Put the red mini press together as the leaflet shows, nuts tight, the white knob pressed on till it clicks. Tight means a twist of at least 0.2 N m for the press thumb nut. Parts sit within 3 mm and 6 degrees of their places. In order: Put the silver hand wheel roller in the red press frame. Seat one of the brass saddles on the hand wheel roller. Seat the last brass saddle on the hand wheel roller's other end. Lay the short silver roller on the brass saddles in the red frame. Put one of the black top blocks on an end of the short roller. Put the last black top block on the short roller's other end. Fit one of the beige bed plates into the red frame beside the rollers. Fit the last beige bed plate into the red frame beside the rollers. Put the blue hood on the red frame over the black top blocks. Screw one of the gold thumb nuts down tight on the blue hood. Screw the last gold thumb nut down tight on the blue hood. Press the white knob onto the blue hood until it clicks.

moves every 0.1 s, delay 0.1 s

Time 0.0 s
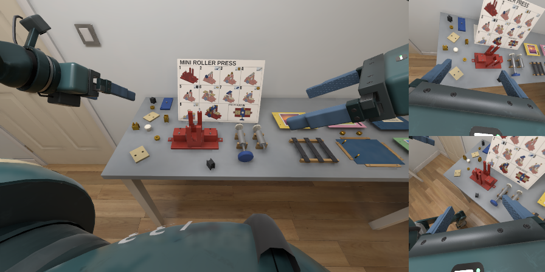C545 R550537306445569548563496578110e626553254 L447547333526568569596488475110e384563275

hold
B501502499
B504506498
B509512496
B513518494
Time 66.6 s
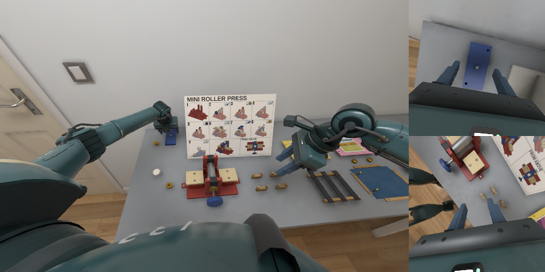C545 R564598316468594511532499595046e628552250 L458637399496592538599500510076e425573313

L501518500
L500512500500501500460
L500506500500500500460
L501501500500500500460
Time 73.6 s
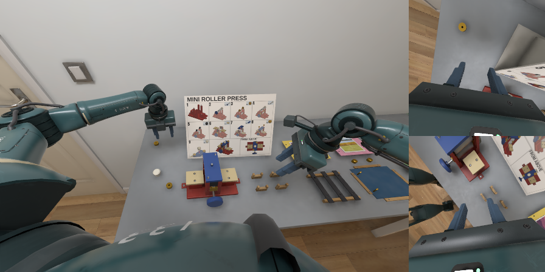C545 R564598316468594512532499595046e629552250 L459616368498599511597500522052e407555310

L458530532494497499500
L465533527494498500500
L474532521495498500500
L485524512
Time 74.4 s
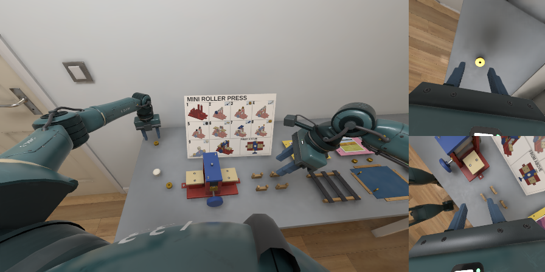C545 R564598316468594511532499595046e628552250 L439635384500600500596500527052e418561315

L500500500
hold
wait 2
L502505501500500500492
L504512502
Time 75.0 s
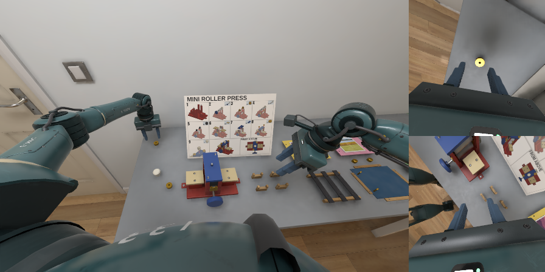C545 R564598316468594511532499595046e628552250 L439635384500600500596500527052e418561315

L504520502
L503523501
L502519500
L500512501501499500460
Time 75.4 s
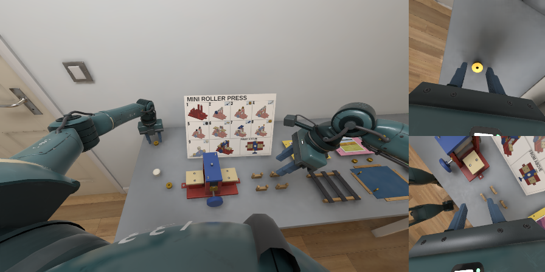C545 R564598316468594511532499595046e628552250 L440644385500600499596500527044e423565316

L500506500501499500460
L500502500500500500465
hold
L500499500
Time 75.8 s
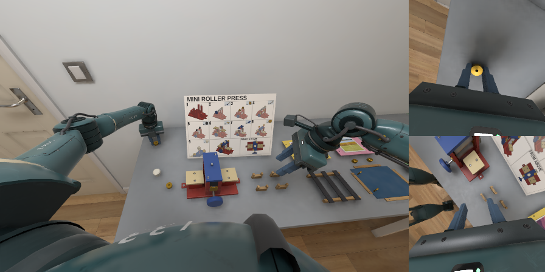C545 R564598316468594511532499595046e628552250 L441646385500600500596500528025e424566316

L500495500
L501488499
L508479496500498500500
L516472491500495500500
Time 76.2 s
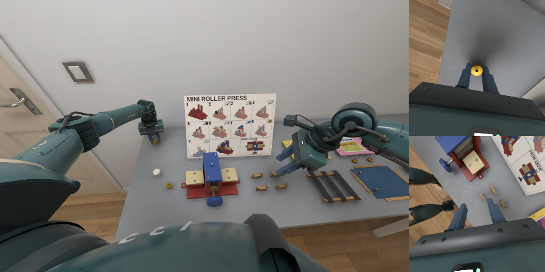C545 R564598316468594511532499595046e628552250 L441643385500600500596500528025e423565316

L526468485500492500500
L536467479500490500500
L543467476500489500500
L545469474500488500500
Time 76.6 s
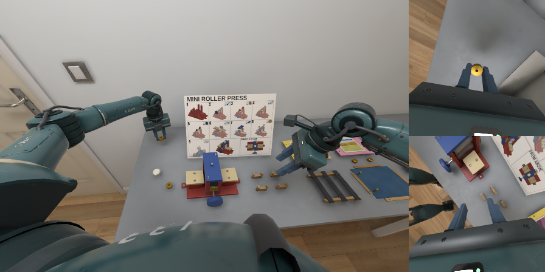C545 R564598316468594511532499595046e628552250 L454629377500600500592500540025e416560315

L546471473500488499500
L548472472500488499500
L549474471500487500500
L550476471500487500500
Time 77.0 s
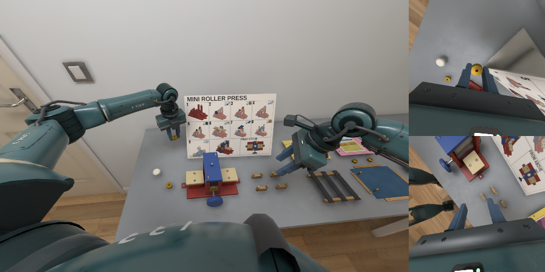C545 R564598316468594511532499595046e629552250 L472617366500600501584500554025e417557316

L551480471500488499500
L551483471500488499500
L551487470500488500500
L551492469500488500500e535501510
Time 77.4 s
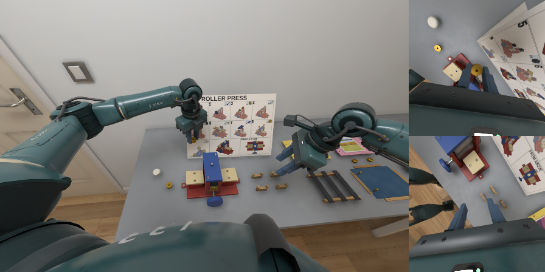C545 R564598316468594511532499595046e628552250 L494608354500600501573500568025e427557320

L549499470500488499500
L544503474500489499500
L532506481500492500500
L519506488500495500500
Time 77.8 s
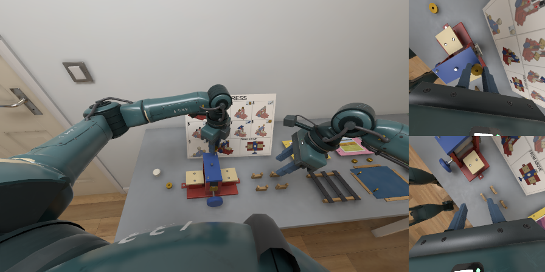C545 R564598316468594511532499595046e628552250 L517607340500600500559500581025e442559324

L509504494
L504501498
hold
L500500500
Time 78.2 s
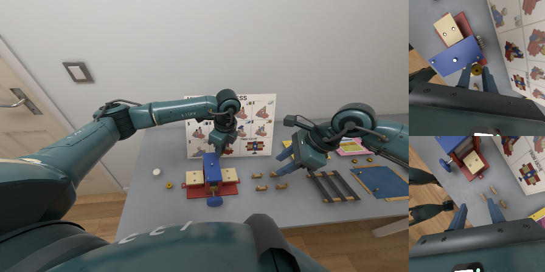C545 R564598316468594511532499595046e628552250 L520609337500600500556500583025e447561324

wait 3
L498500501
L496501502499499499500
L493501504
L490502505
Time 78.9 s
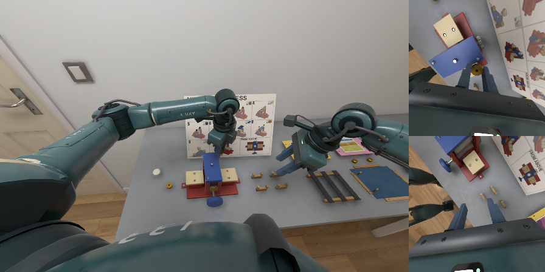C545 R564598316468594511532499595046e628552250 L519609338500600500556500583025e446561324

L491503504500500499500
L494505503
L497505502
L499505501
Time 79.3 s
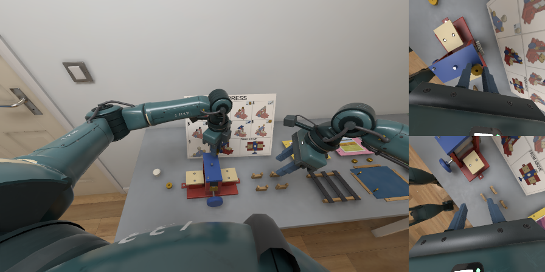C545 R564598316468594511532499595046e628552250 L516610340502600499556500583025e442561323

L500504500
L499504500
hold
hold
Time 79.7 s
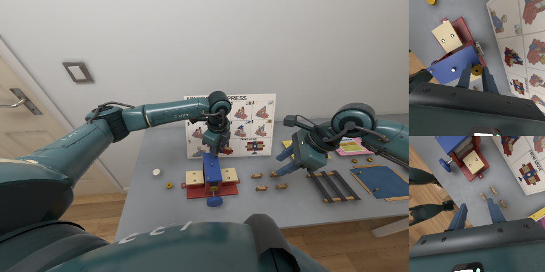C545 R564598316468594511532499595046e628552250 L516612340502600500556499583025e442562323

L500502500500524500500
L500502500500548500500
L500502500500557500500
L500502500500558500500
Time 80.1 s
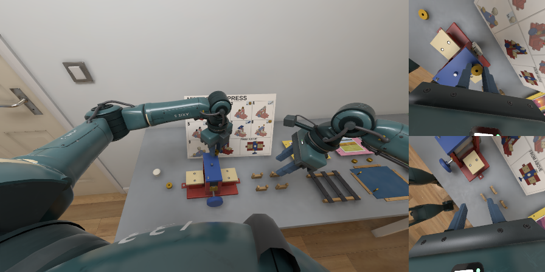C545 R564598316468594512532499595046e628552250 L516612340502600499581499559025e442561324

L500502500500558500500
L499502500500558500500
L499502500500559500500
L499502500501558500500
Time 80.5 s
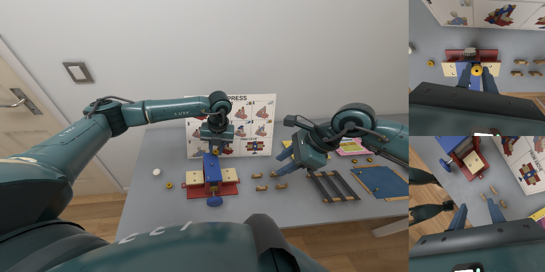C545 R564598316468594511532499595046e628552250 L516612340502600499597498476025e442558324

L499502500501558500500
L499502500500558500500
L499502500500558500500
L499502500500558500500
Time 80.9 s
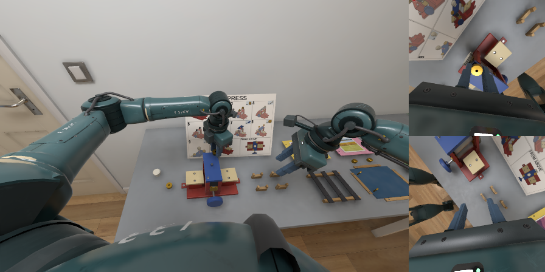C545 R564598316468594511532499595046e628552250 L516612340502600499544498410025e442555325

L498502500500558500500
L498501500501558500500
L498501501501559500500
L498501501501559500500
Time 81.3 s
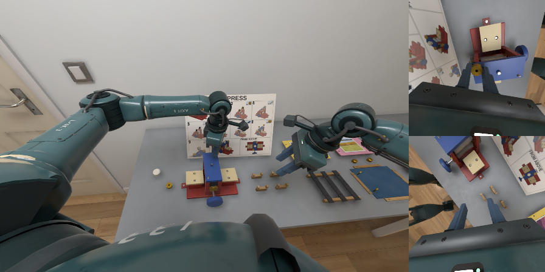C545 R564598316468594511532499595046e628552250 L516612340502600499460500408025e442553325

L498500501501558500500
L499500501501558500500
L499500501501558500500
L499499502501558500500
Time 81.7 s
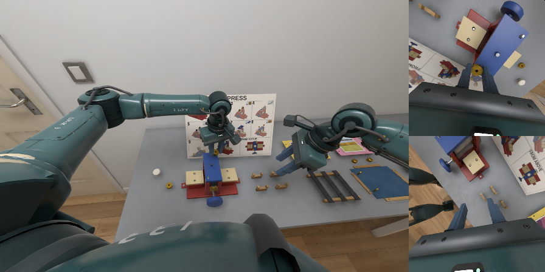C545 R564598316468594511532499595046e628552250 L516612339502600498404501472025e442551326

L499499502501557500500
L499498502501558499500
L499498502501557499500
L499498502501553500500
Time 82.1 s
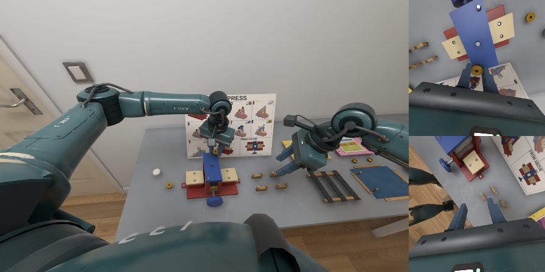C545 R564598316468594511532499595046e628552250 L516612339501600498417502556025e442550326

L499498501501533500500
L500498501501512500500
hold
hold
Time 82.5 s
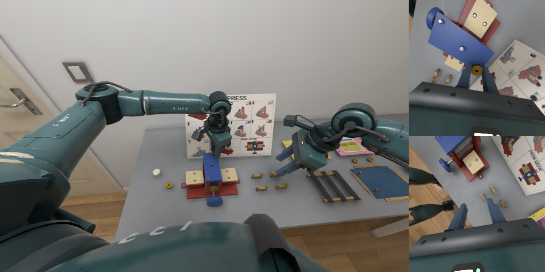C545 R564598316468594511532499595046e628552250 L516612339501600499455502589025e442549326

L500499501500496500510
L500500501500489500500
L499501500500471500500
L500502500500453500500
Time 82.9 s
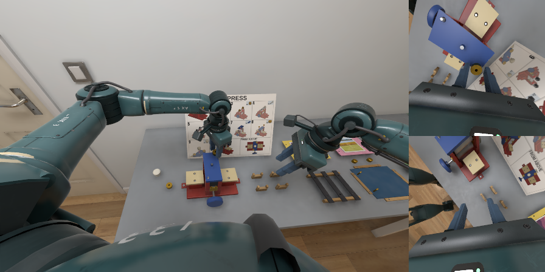C545 R564598316468594512532499595046e628552250 L516612340502600499449502586035e442549326

L500501500500445500500
L500500500500444500500
L500500499500444500500
L500500499500445500500
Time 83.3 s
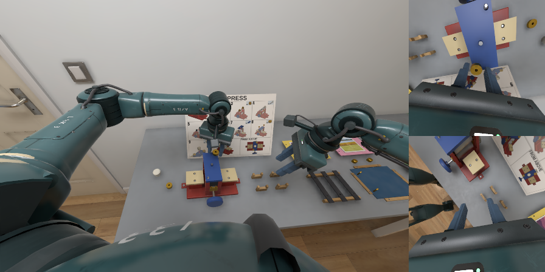C545 R564598316468594511532499595046e628552250 L516612340502600499403502526035e442551326

L501500500500444500500e500501500
L501500500499444500500
L500500500499444500500
L500500500500444500500
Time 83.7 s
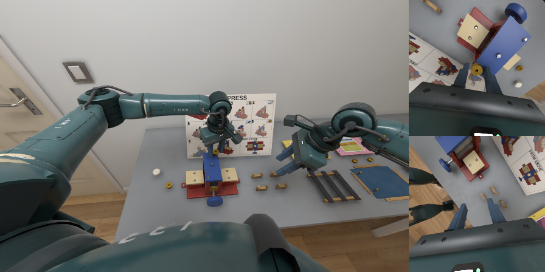C545 R564598316468594511532499595046e628552250 L516612340502600499416501445035e442552326

L500500500500444500500
L500500500500444500500
L500501500500444500500
L500500500500444500500
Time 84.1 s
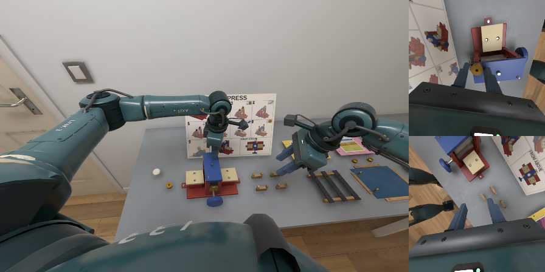C545 R564598316468594511532499595046e628552250 L516612340502600499475499403035e442554325

L500500500500444500500
L500500500500444500500
L500500500500444500500e500503499
L500500500499444500500
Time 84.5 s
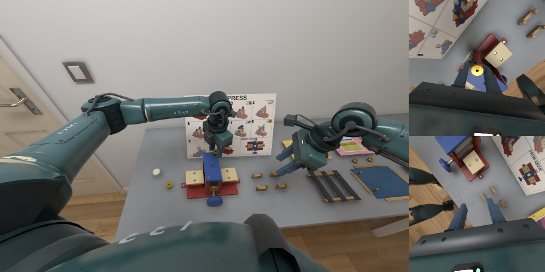C545 R564598316468594511532499595046e628552250 L516612340502600499565498424035e442557325

L500500500499444500500
L500500500500444500500
L500500500500444500500
L500500500500444500500
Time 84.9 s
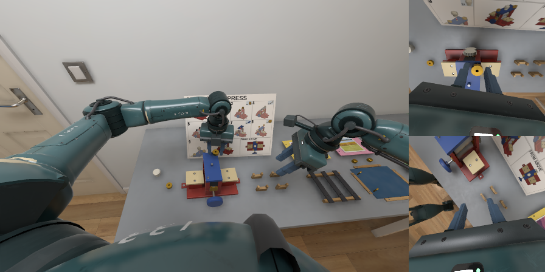C545 R564598316468594511532499595046e628552250 L516612340502600499600498499035e442559324

L500501500499444500500
L500501499499444500500
L500500500500445501500e501504499
L500500500500449501465
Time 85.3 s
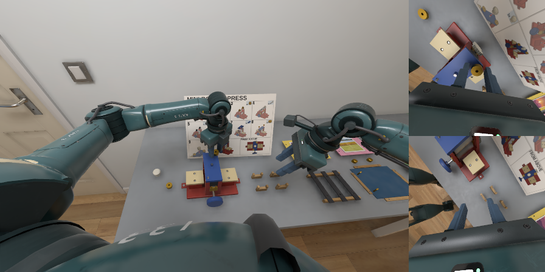C545 R564598316468594511532499595046e628552250 L516612340502600499567499574035e442562323

L500500500500471500500
L500500500500499500500
L500499500500527500500
L500499500500547500500
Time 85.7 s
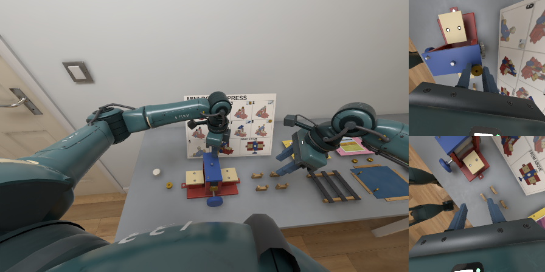C545 R564598316468594511532499595046e628552250 L516612340502600499530500595025e443563323

L500499500500556500500
L500499500500556500500
L500499500500556500500
L500499500500556499500
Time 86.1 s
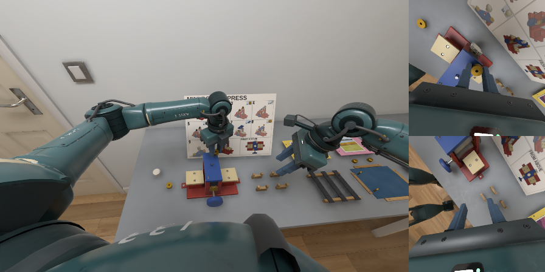C545 R564598316468594511532499595046e628552250 L516612340501600499588499547025e443560324

L500499500500557499500
L499499500501557500500
L499499500501557499500
L499499500500556499500
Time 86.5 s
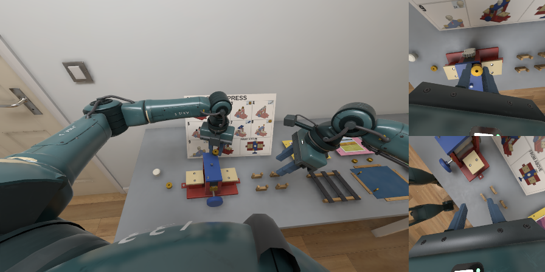C545 R564598316468594511532499595046e628552250 L516612340501600499593498464025e442557324

L499499500500556500500
L499499500500556500500
L499499500500556500500
L499499500500557500500
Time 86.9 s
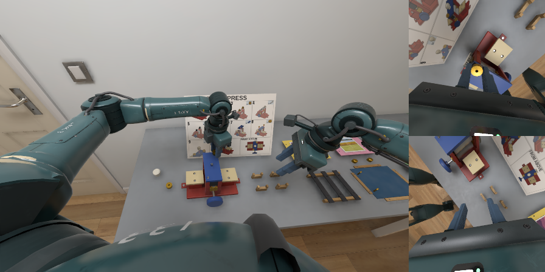C545 R564598316468594511532499595046e628552250 L516612340502600499535498406025e442555325

L499499500500556500500
L499499501500556500500
L499499501500557500500
L499499501501556500500
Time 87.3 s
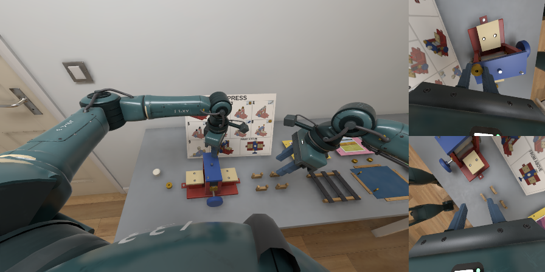C545 R564598316468594511532499595046e628552250 L516612340501600499452500412025e442553325

L499499501501556500500
L499499501500557500500
L499499501500557499500
L499499501501556499500
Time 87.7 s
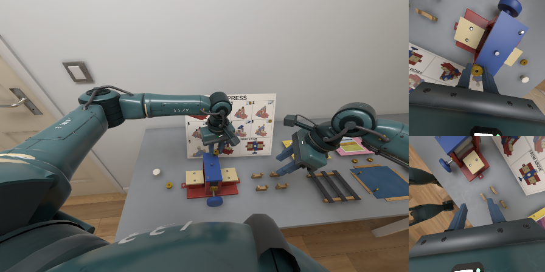C545 R564598316468594511532499595046e628552250 L516612339501600499402501479025e442551326

L499499501501556500500
L499499501501556500500
L499499501500556500500
L499499501500552500500
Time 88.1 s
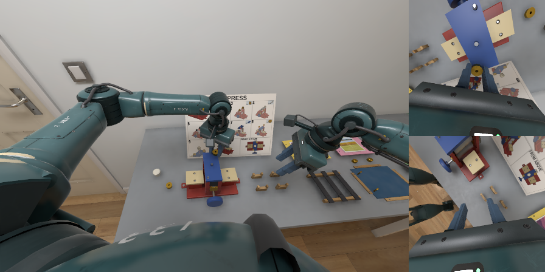C545 R564598316468594511532499595046e628552250 L516612339502600499420502560025e442550326

L499499501501532500500
L499499501500511500500
L499499501500502500500
hold
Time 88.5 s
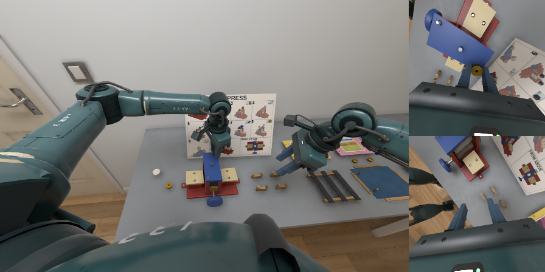C545 R564598316468594511532499595046e628552250 L516612339502600499459502591025e442549326

L499499501500499500510
L500499501500496500500
L500499501500489500500
L500500499500471500500
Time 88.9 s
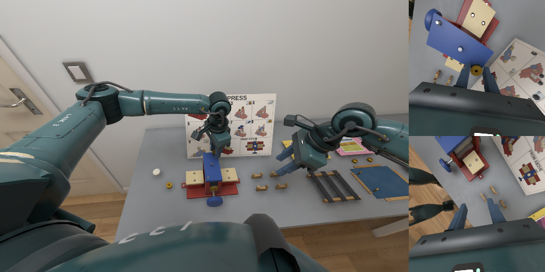C545 R564598316468594511532499595046e628552250 L516612340502600499457502590033e442549326

L500501499500453500500
L500501500500446500500
L500500500500444500500
L501500499500444500500
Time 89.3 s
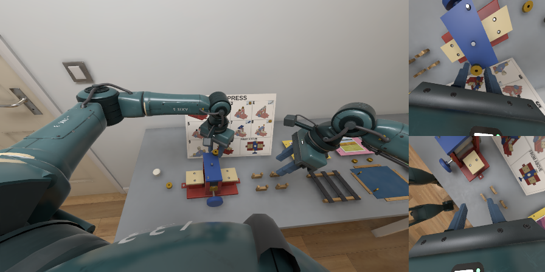C545 R564598316468594511532499595046e628552250 L516612340502600499413502550035e442550326

L501500499499444500500e500500500
L500500500499444500500
L500500501500444500500
L500500500500444500500
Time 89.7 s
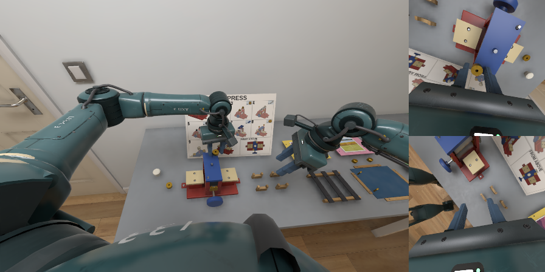C545 R564598316468594511532499595046e628552250 L516612340502600499405501468035e442551326

L500500500500444500500
L500500500500444500500
L500500500500444500500
L500500500500444500500
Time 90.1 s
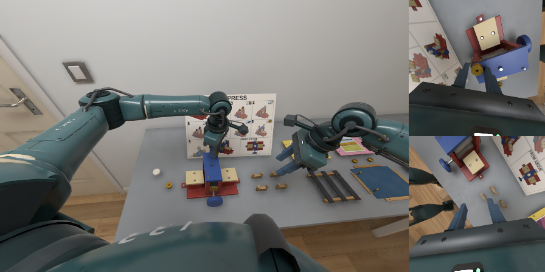C545 R564598316468594511532499595046e628552250 L516612340502600499462500408035e442553325

L500500500500444500500
L500500500500444500500
L500500500499444500500
L500500500499444500500
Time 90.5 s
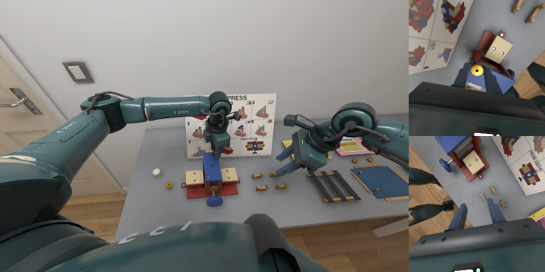C545 R564598316468594511532499595046e628552250 L516612340502600499534499406035e442556325

L500500500500445500500
L500501500500444500500
L500500500500444500500e500503499
L500500500500444500500
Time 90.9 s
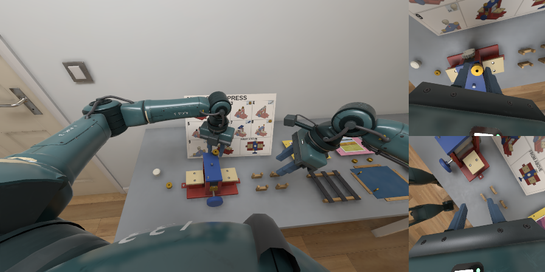C545 R564598316468594511532499595046e628552250 L516612340502600499596498474035e442558324

L500500500500444500500
L500500499499444500500
L500500499499444501500
L500500500500444501500
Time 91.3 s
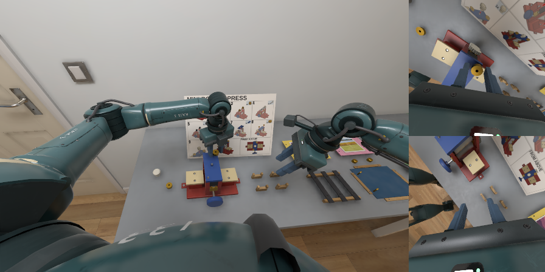C545 R564598316468594511532499595046e628552250 L516612340502600499583499555035e442561323

L500500500500449500465
L500500499500472500500
L500500500500499500500
L500500499500527500500
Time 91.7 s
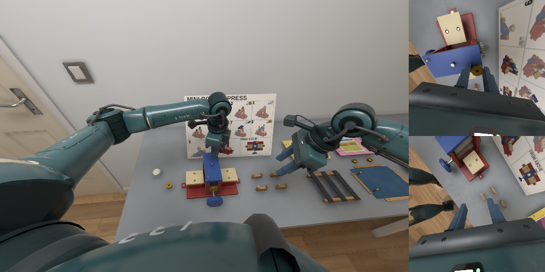C545 R564598316468594511532499595046e628552250 L516612340502600499531500595026e443564323

L500500500500547500500
L500500500500555500500
L500500500500556500500
L500500500500556500500
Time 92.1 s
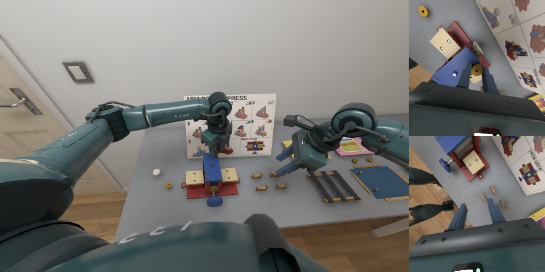C545 R564598316468594511532499595046e628552250 L516612340502600499579499562025e442561323

L500500500500556500500
L500500500500556500500
L500500500500556500500
L500500500500556499500
